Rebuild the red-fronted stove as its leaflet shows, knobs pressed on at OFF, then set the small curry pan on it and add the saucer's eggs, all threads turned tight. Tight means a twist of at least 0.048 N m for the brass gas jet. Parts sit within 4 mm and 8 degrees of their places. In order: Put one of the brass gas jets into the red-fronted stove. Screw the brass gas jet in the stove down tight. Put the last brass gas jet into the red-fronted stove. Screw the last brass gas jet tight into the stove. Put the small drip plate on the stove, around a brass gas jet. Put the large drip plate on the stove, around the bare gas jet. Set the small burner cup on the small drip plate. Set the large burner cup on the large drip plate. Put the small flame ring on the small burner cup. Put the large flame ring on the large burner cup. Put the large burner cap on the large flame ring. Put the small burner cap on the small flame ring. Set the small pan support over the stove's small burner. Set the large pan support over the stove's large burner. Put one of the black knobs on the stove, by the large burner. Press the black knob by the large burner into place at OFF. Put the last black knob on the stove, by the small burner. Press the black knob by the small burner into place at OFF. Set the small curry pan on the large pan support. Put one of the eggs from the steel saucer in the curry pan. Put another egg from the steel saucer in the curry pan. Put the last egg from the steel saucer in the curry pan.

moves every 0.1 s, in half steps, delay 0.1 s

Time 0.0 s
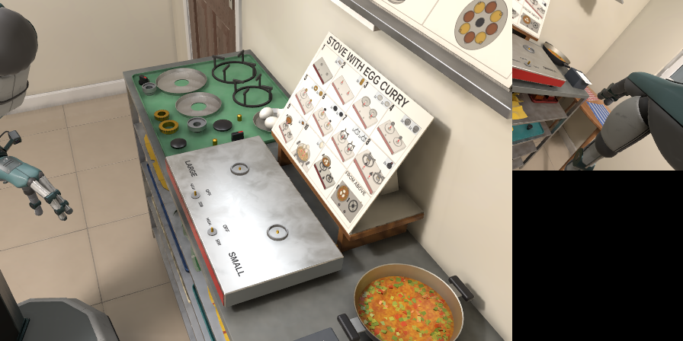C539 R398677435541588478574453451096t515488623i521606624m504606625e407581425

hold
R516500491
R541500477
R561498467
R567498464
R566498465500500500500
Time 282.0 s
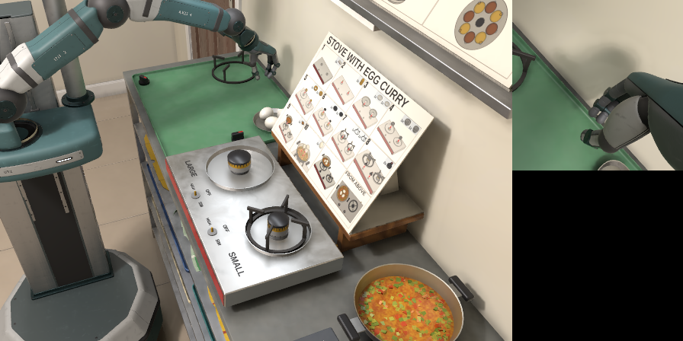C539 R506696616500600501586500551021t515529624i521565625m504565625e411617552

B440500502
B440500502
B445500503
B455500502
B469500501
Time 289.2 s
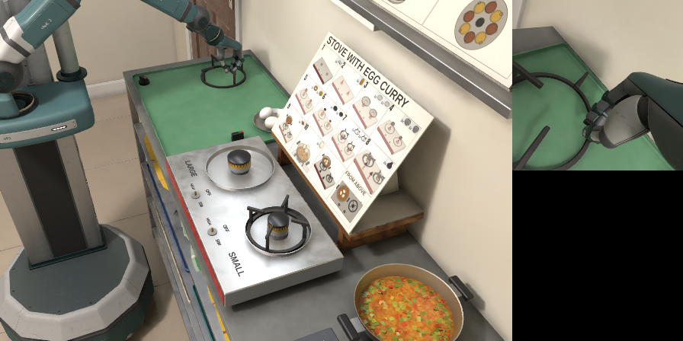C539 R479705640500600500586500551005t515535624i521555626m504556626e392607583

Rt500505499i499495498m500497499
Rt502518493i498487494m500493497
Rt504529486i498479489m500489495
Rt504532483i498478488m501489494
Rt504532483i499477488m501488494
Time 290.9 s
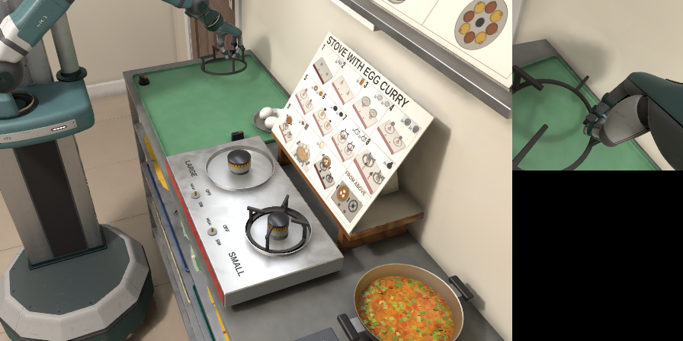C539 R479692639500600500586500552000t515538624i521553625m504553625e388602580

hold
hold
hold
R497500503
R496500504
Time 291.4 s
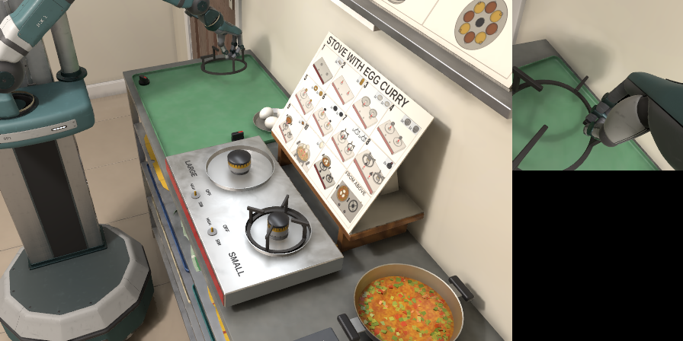C539 R480692639500600500586500552000t515538624i521553625m504553625e388602580

hold
hold
hold
R499488484501502499500
R501480465501506499500
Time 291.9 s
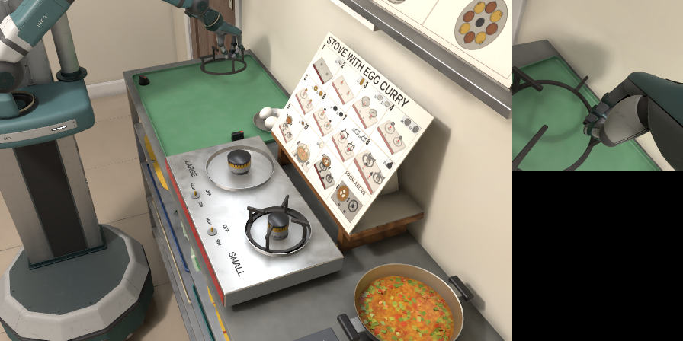C539 R479692640500600500586500552000t515538624i521553625m504553625e388602580

R502472445500508500500
R502470431501510501500
R503466417501514501500
R504464402501516501500
R504466397500516500500
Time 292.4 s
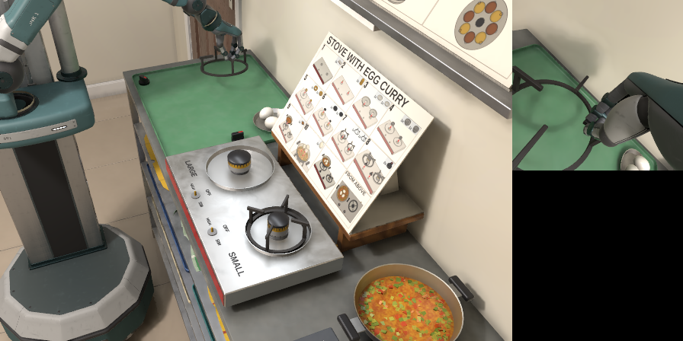C539 R480685623500600501590499543000t515538624i521553625m504553625e384595573

R506470393500518500500
R506472390500520503500
R505472388500520503500t503532483m500491496
R505474388501520501500
R506476387500520500500
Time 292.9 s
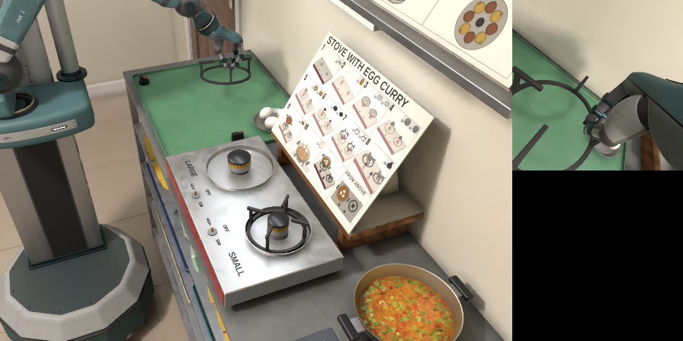C539 R481678596500600501596500528000t515538624i521553625m503553625e379588562

R506480387500520500500
R508482386501522501500
R508482386501522501500
R508482386501522501500
R505486386500522500500
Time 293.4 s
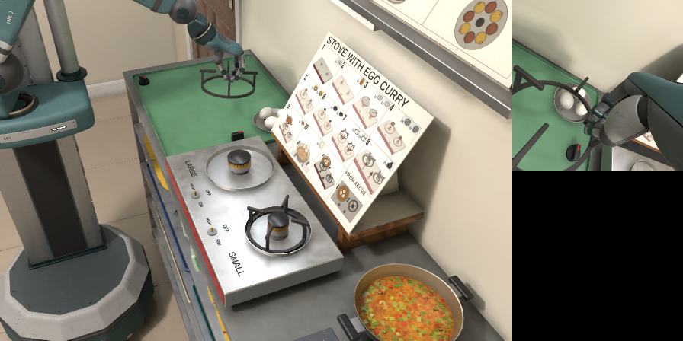C539 R483674570500600501599500511000t515539623i521553626m503553625e375584553

R505488386500522500500
R505488386500522500500
R505490386501522501500
R506494384501522501500t502531484i498476487m502490495
R506496384500522500500
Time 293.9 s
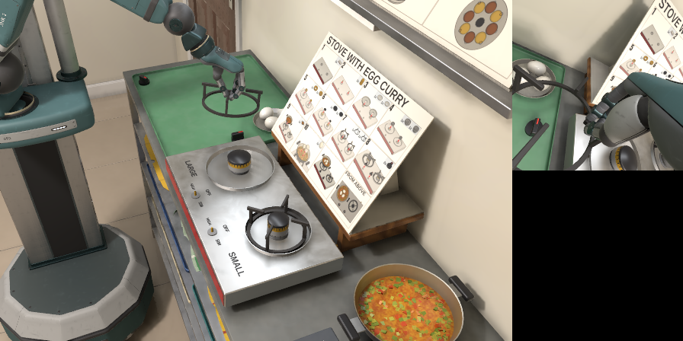C539 R484671539500600502599501489000t515539623i521553626m503553625e374584545

R506498384500520500500
R505500386500520500500
R505506386500520500500
R503510387500520500500
R504516397500518500500
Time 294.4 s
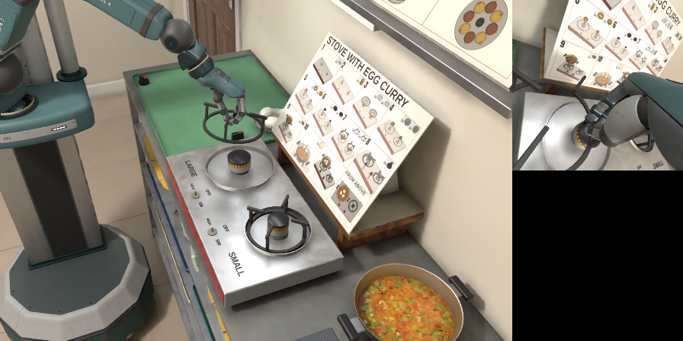C539 R486672510500600502596501471000t515538623i522553625m504553625e377586536

R502522409500514500500
R503526428499512499500
R503530446499508499500
R500530467500506500500
R499526484
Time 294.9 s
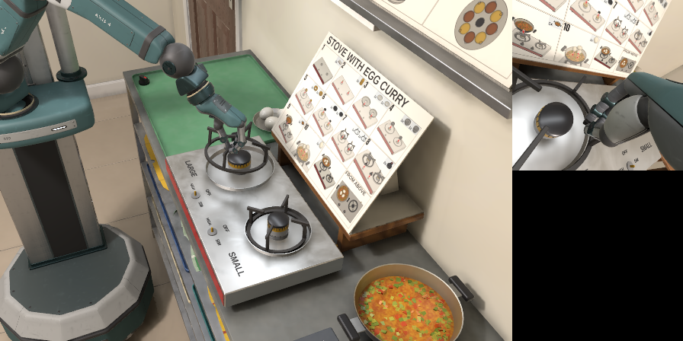C539 R486678491500600502592501461000t515538623i522553625m504553625e382591529

R499514493
R499504499
hold
hold
hold
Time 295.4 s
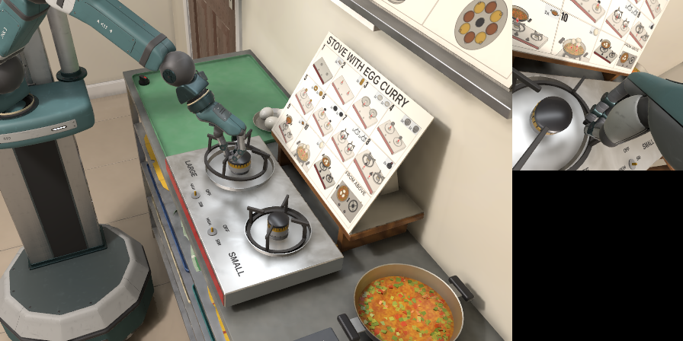C539 R486681490500600502592501460000t515538623i522553625m504553625e384593527

hold
R503498503500500497500
hold
R503498503
hold
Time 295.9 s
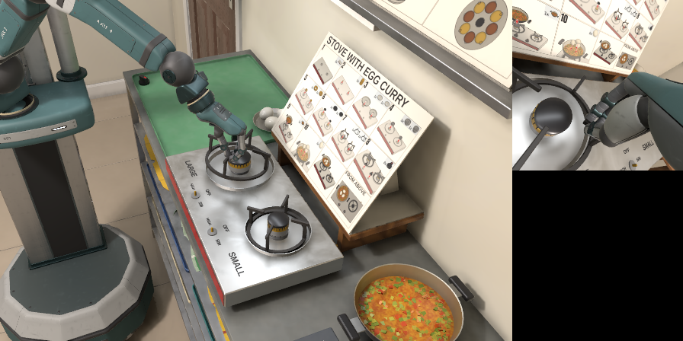C539 R487681490501600502592500460000t515538623i522553625m504553625e384593527

hold
hold
R505510503501500501500
R510524505
R507530505
